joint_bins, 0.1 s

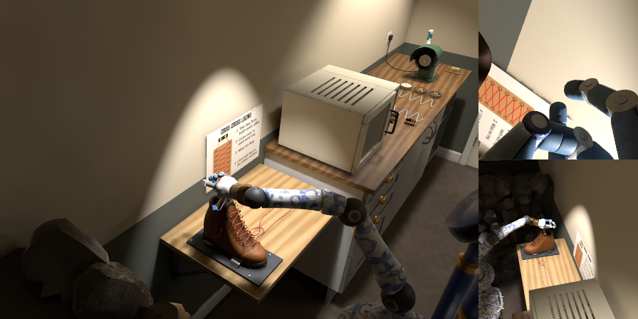R joints 13 36 42 65 88 -44 -105, 808 23 1088, 91 -30 -29, 29 -6 96, 27, tips 0 34 91, 13 8 147, -13 8 147. Torso joints 328. Base. Camera 121 1125 2038, 38 -75 -54, -87 -48 5

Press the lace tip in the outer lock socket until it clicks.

129 123 129 134 129 127 130 48 128 128 128 128 128 128 128 128 128 128 128 128 128
